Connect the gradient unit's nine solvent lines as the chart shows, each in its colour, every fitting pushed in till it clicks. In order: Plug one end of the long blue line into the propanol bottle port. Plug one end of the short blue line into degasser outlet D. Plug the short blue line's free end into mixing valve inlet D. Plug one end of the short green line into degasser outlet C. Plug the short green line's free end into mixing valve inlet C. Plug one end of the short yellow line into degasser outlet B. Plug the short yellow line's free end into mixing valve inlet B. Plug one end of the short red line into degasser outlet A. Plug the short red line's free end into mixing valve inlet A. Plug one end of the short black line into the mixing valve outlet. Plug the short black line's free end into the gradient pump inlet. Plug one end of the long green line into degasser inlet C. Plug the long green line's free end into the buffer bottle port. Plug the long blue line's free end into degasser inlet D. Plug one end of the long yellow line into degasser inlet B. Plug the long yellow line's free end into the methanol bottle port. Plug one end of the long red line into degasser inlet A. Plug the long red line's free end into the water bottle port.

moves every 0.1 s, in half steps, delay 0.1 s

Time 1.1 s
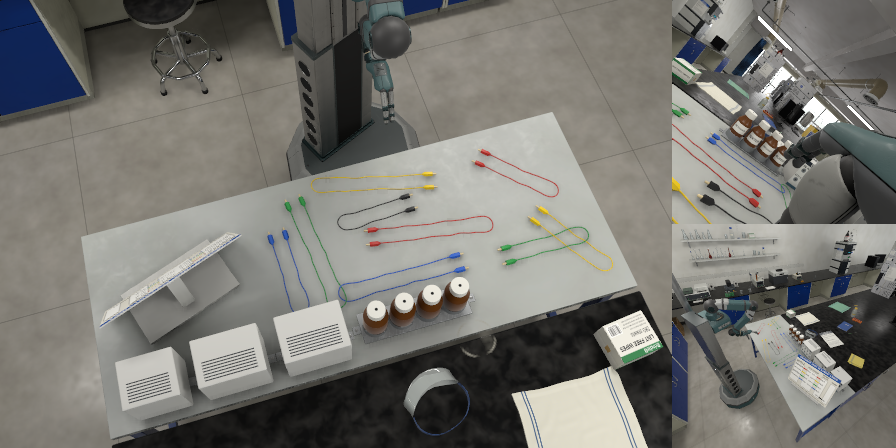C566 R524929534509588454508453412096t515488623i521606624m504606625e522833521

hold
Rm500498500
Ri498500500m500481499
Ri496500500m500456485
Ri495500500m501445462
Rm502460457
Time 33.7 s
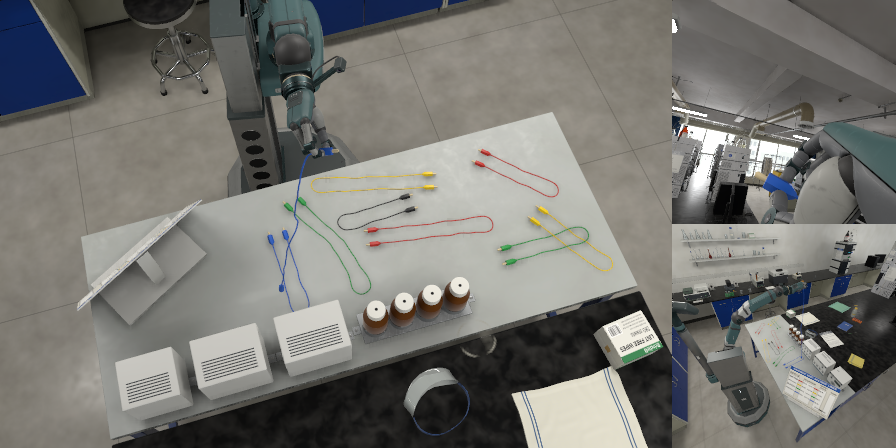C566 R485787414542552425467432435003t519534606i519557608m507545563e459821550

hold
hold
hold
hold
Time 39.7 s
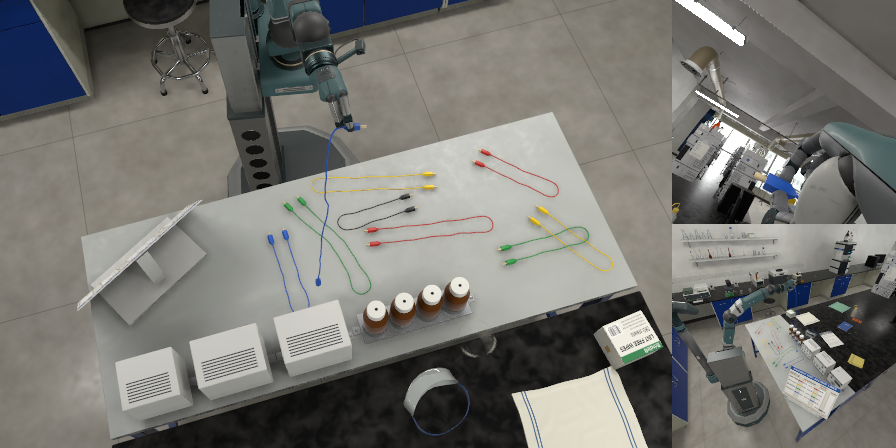C566 R501789432528561426507422438002t518534606i521557607m507545563e459816568

R581512585487476552500t503520488i501481488
R581512587485474552500i503482488
R582512589483474551500
R581512592482472549500
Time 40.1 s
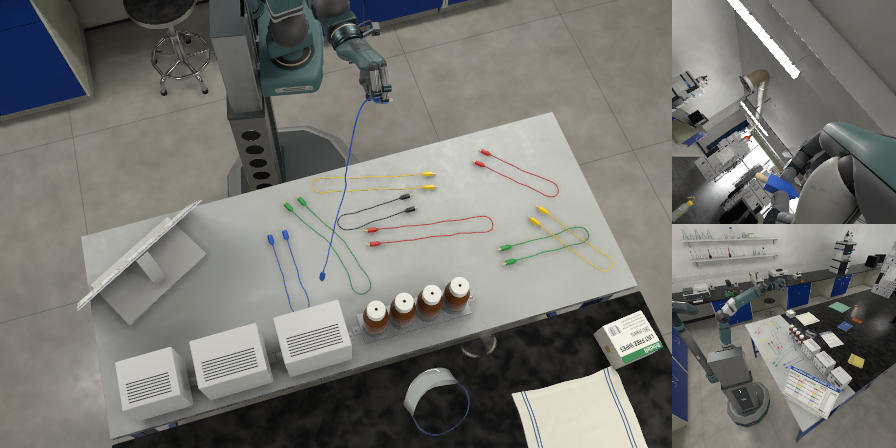C566 R516792450517562423545426450002t518535606i519557607m507545563e457814578

R581514592480470550500
R583516591478470549500
R580516590474468546500
R580514590472468545500
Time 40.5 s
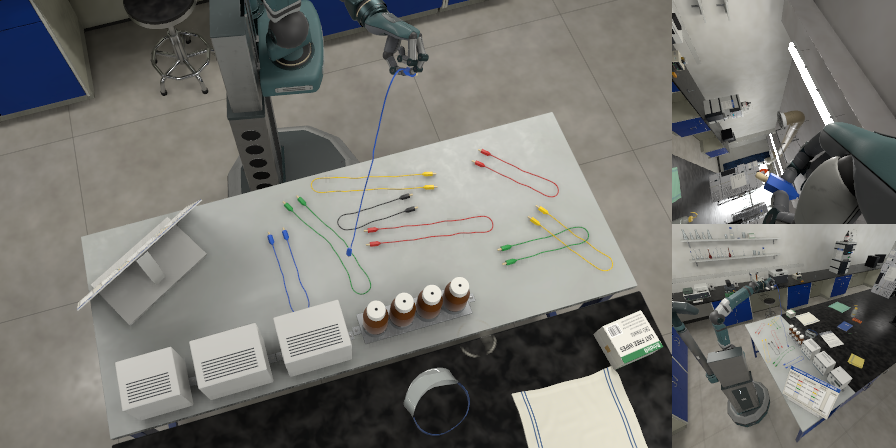C566 R529794466512555418574439471002t518535606i519557607m507545563e455814584

R579514592472468545500
R578516590471468543500
R571514582470468539500
R566514576469472533500
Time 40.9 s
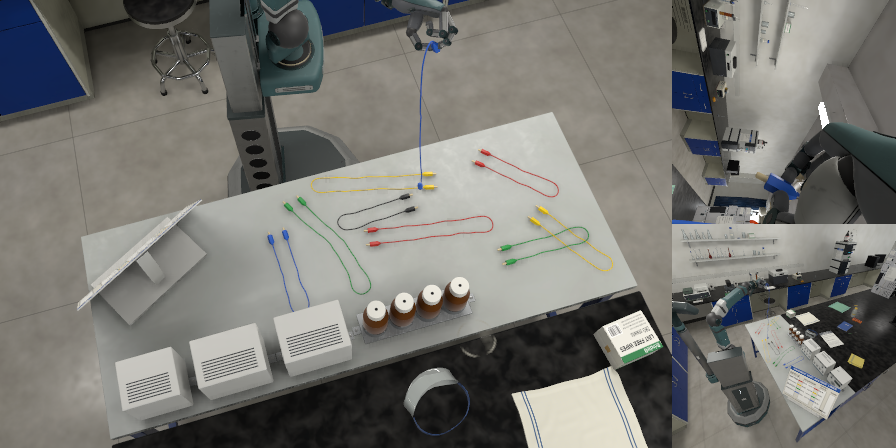C566 R545797483516541410593463500002t518535606i519557607m507545563e451814588

R563512573472472529500
R561516571474474527500
R565526572484474519500
R567540567496478512500
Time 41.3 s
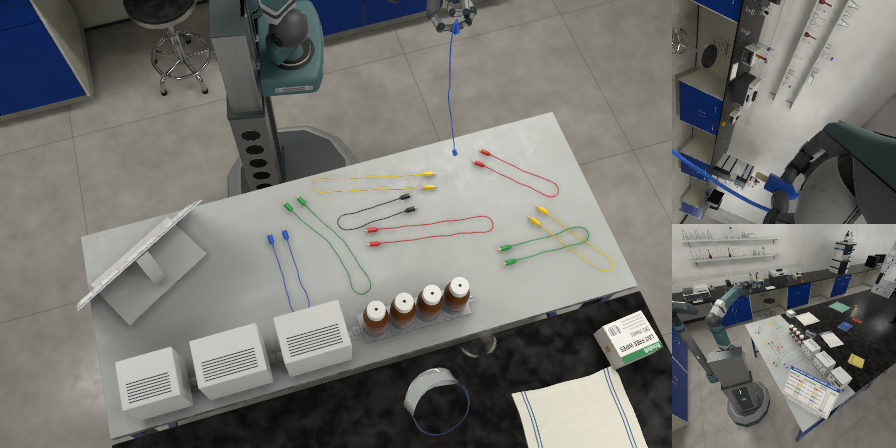C566 R557799498526526407596488524002t518535606i519557607m507545563e449814589

R544546533
R510544492503500503500
R474542454503512501500t503518489i503484490
R455542429502518499500t503514492i503487493m500500499
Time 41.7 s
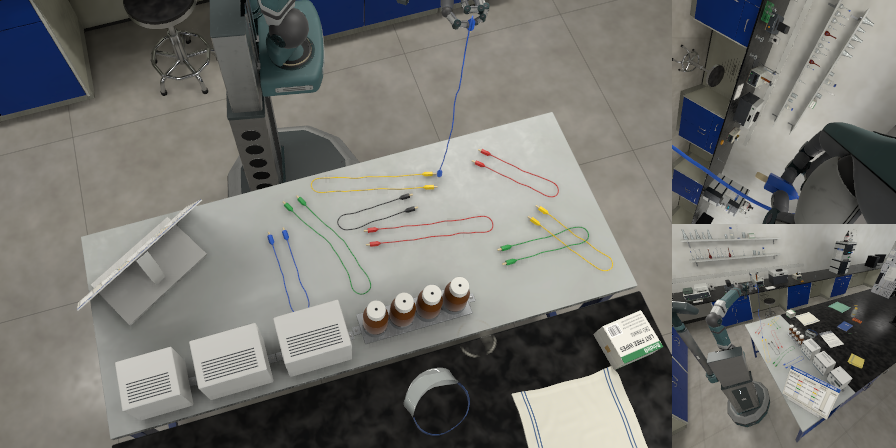C566 R565808503532526409595494531002t518535606i519557607m507545563e449814588

R446544418502522499500t503510495i502491496m500500498
R443546415500522500500t502511494i502490495m500500499
R440550413500522500500t501514492i502488493
R440554413500522500500t501516491i502486491m500500501
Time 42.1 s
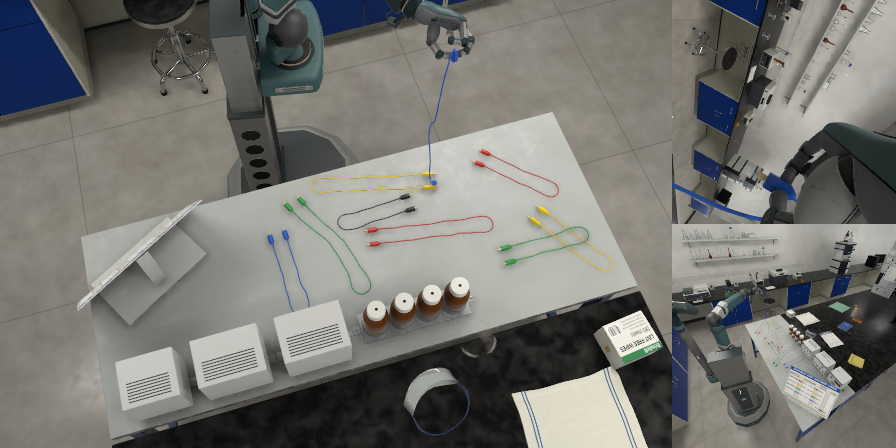C566 R555817489520527406598493519002t520534606i519557608m507545561e450814588

R442556413500520500500t502517490i501484490
R443558415500520500500t503519488i498483488
R442560417500520500500t504520488i501482488
R442562417500520500500
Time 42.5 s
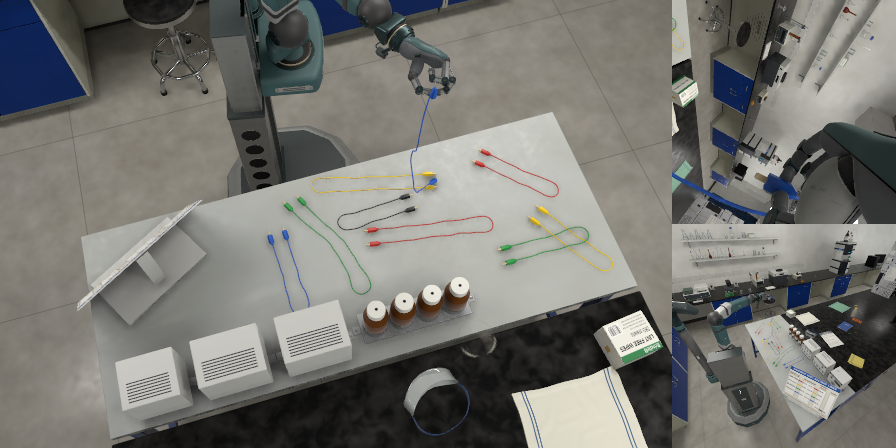C566 R544828472506526404600493505002t518535606i519557607m507545562e453814586

R444564418500518500500
R444568418501518502500
R445568420500518500500
R446568422500516500500
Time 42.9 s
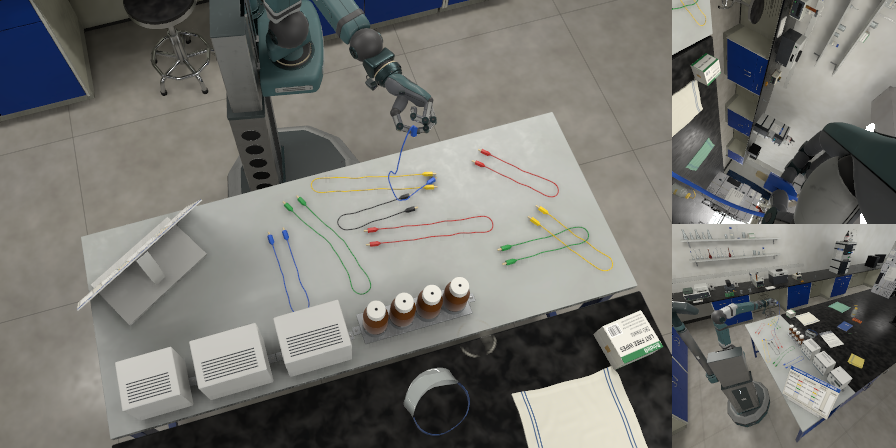C566 R532841456494527404599494492002t519535606i519557607m507545562e457814580

R446572424500516500500
R449574425500514500500
R450574427500514500500
R450574429498514501500
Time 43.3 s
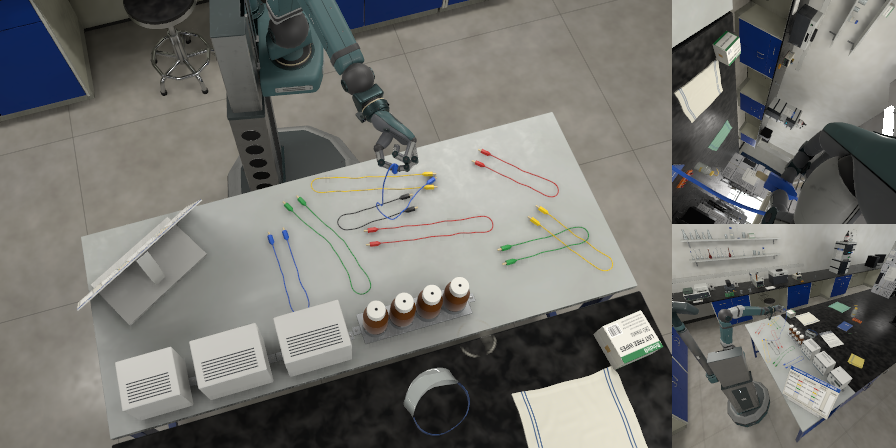C566 R521856440483527405598493481002t519535606i519557607m507545562e462815569

R457576429500512500500
R467580427501510502500
R488582428503506501500
R508586429
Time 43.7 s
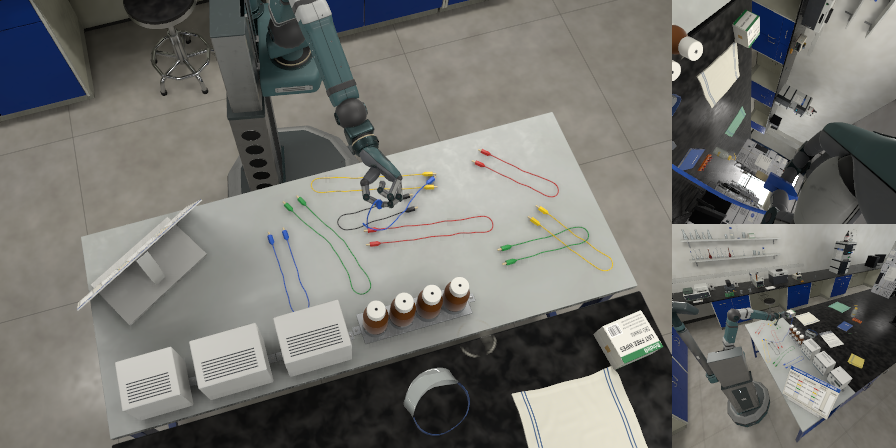C566 R513872425475527407596494472002t519535606i519557607m507545562e467820555

R524586433503500501500
R532586437
R539586439503498501500
R545588443503496501500
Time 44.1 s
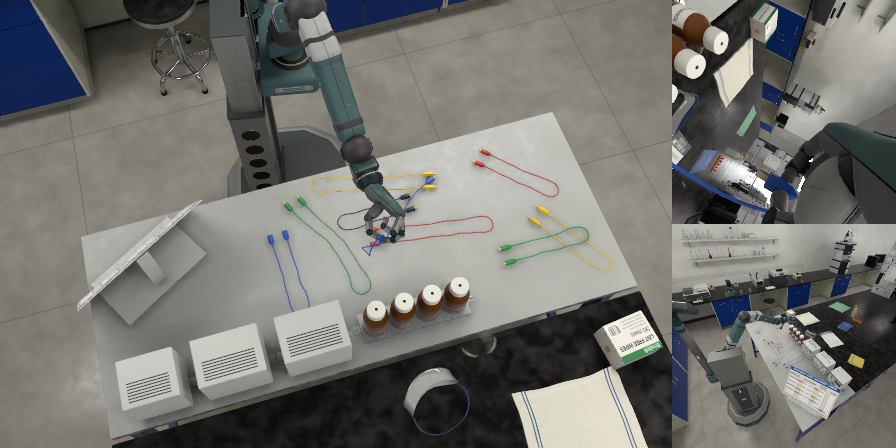C566 R516890411473529408596495471002t519535606i519557607m507545562e473830538

R548588446
R548588450501496502500
R547592455503496501500
R545594460503496501500
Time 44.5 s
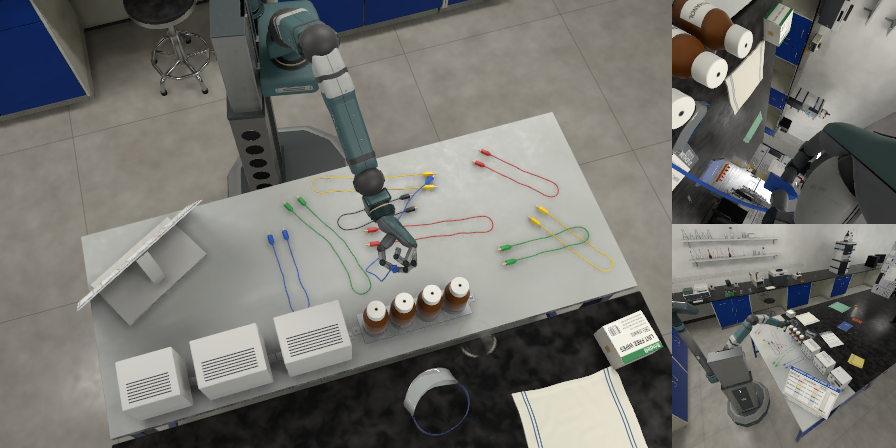C566 R525911397475530408596497473002t519535606i519557607m507545562e481849521

R536590470
R527580481500498500500
R516566492502498499500
R510552498t502518490i503483490
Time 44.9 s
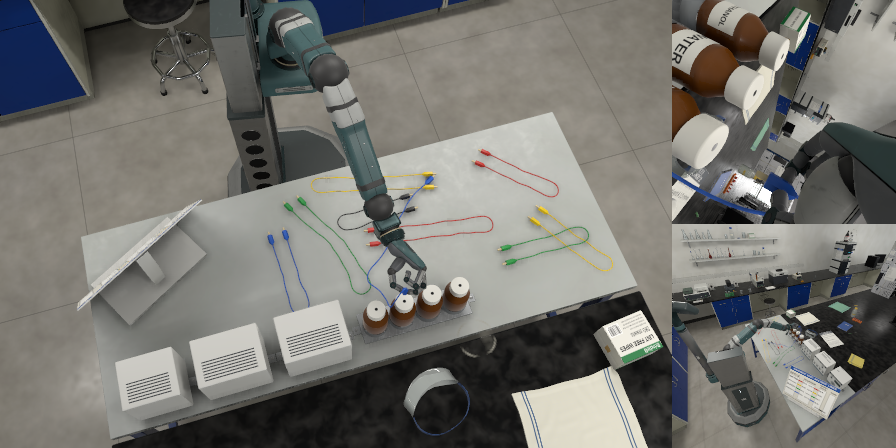C566 R531928391476532408597498474002t519535606i519557607m507545562e485861515

R505530502t502514492i502487492m500500499
Rt502510495i502491495
Rt501509496i500491496
Ri499491495
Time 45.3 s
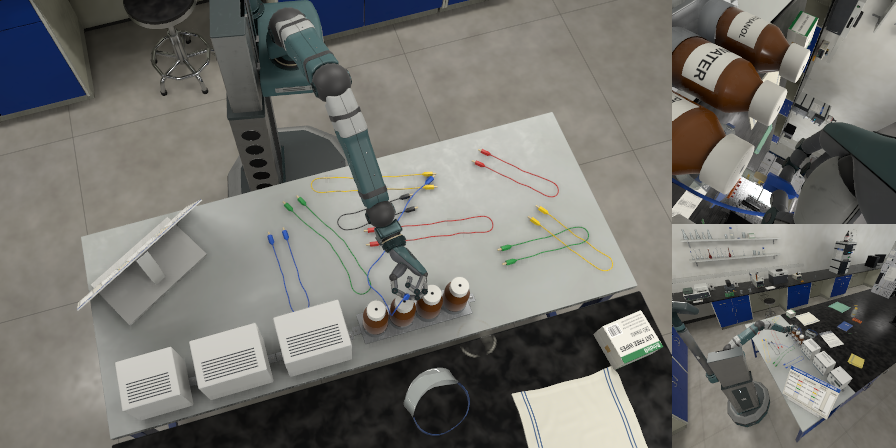C566 R532935391476532408597498474002t519534606i521557608m507545562e486866513

R500500500t501509495m500500501
hold
R500500500
hold
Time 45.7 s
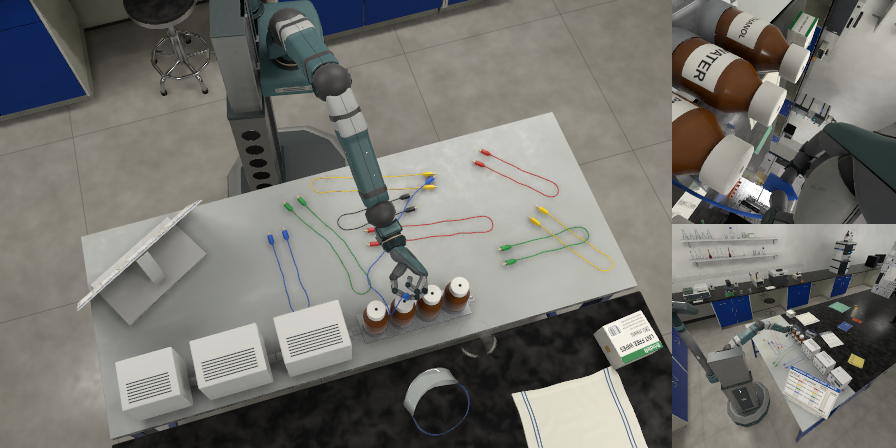C566 R532935391476532408597498474003t519534606i518557608m507545562e486866513

hold
R501508502498498505500
R501516502497498510500
R501518502498498507500
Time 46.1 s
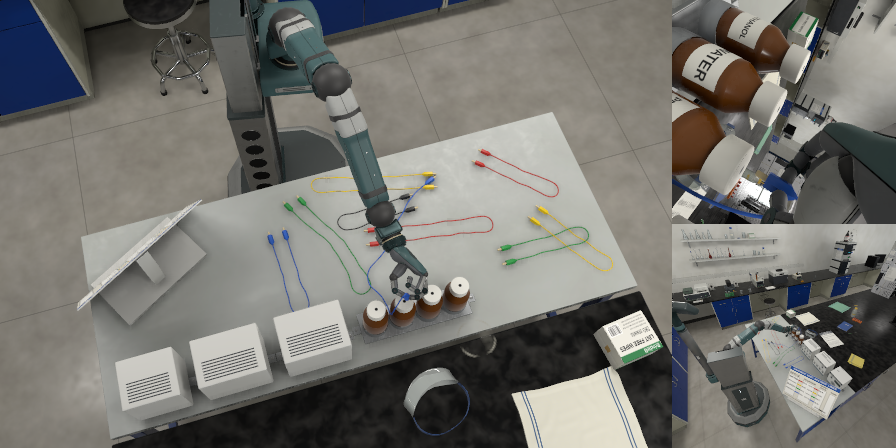C566 R532936391476531408597500475003t519534606i518557608m507545562e486867512

R500512500
R500510500
R500508500
R500506500
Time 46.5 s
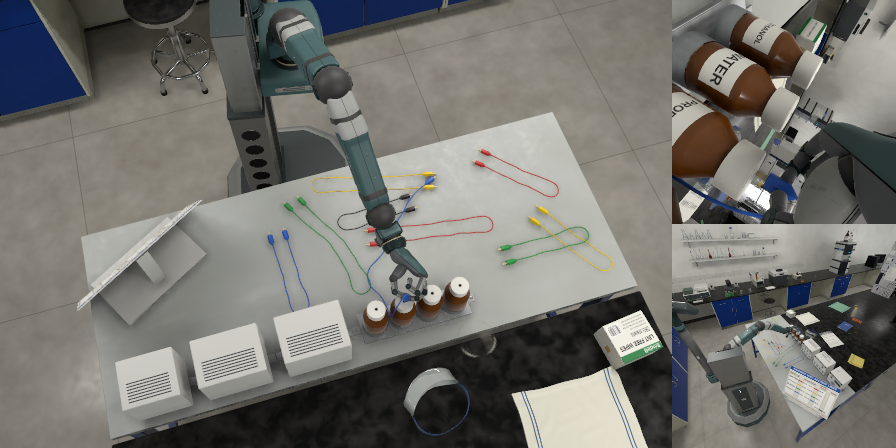C566 R532938391476530408597502476003t519534606i518557608m507545562e487868512

Rt501512494i502490494
Rt502514493i503488493
Rt502516491i503486492
R500502500t503518489i504484490
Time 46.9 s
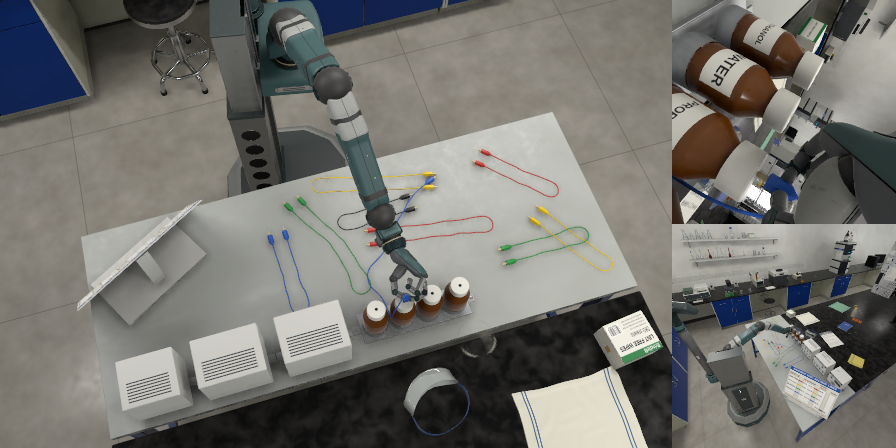C566 R532939391476530408597501476002t519534606i518557607m507545562e487868512

R500496500t503520488i504482488
R500488500
R500488500t502518490i504483490
Rt501514492i503487492m500500499
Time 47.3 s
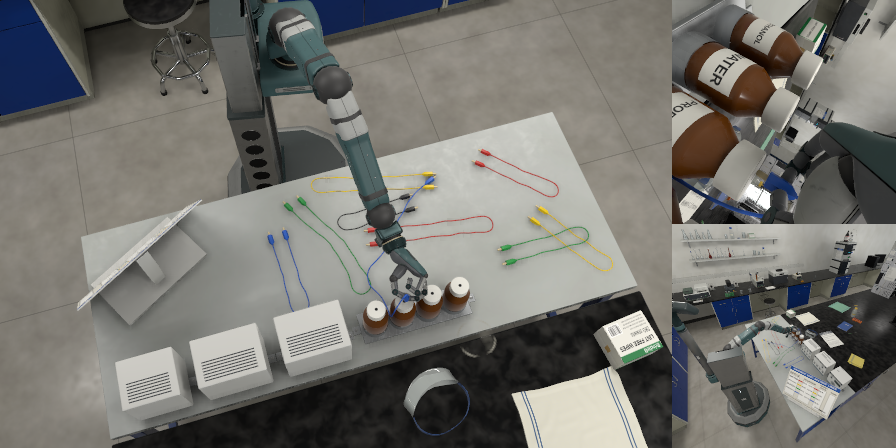C566 R532938391476530408597502476002t520535606i519557607m507545562e487868512

Rt501510495i502490495
Rt500509496i501492496
hold
R498500501501500502500i502492496m500500501
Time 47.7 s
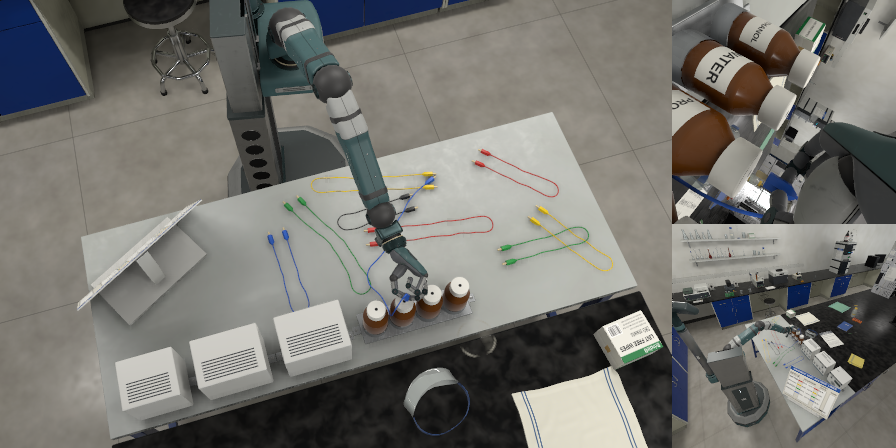C566 R532937391476530408597502476002t519534606i518557608m507545561e487867512

R498502501
R498504501
R501508502
R501510502
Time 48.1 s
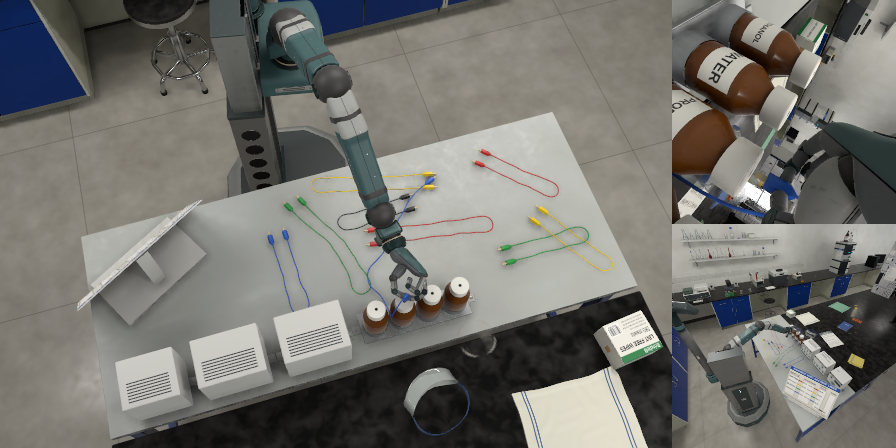C566 R532937391476530408597502476003t519534606i520557608m507545562e486867512

R500508500
R500506500
Rt502510495i501490495
R500504500t502513493i501488493
